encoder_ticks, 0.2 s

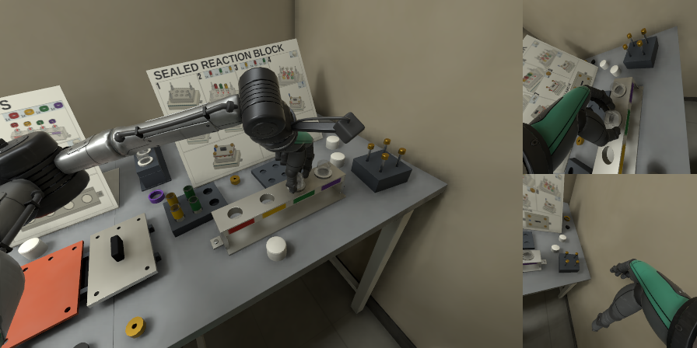R joints 116 48 -61 103 -102 101 -134, 530 -169 306, 0 1 -100, 100 9 0, 96, tips 15 -12 123, 21 106 124, 4 106 125, -13 107 122, -28 104 102. L joints 93 53 -72 123 57 -86 64, 518 132 85, -3 1 -100, -100 3 3, 36, tips 15 -22 124, 24 -72 125, 6 -74 125, -10 -40 61, -22 -39 55. Torso joints 160. Base. Head 24 27. Camera 188 37 389, 68 36 -64, 40 -91 -10
3365,2591,1357,3223,887,3197,528,96,15,-12,123,21,106,124,4,106,125,-13,107,122,-28,104,102,3106,2653,1225,3442,2700,1067,2780,36,15,-22,124,24,-72,125,6,-74,125,-10,-40,61,-22,-39,55,160,0,0,2048,2322,2360

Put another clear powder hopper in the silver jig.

3365,2591,1358,3224,887,3196,528,96,15,-12,123,21,106,124,4,106,125,-13,107,122,-28,104,102,3107,2653,1225,3442,2700,1066,2780,36,15,-21,124,24,-72,125,6,-74,125,-11,-41,63,-21,-40,57,160,0,0,2048,2322,2360
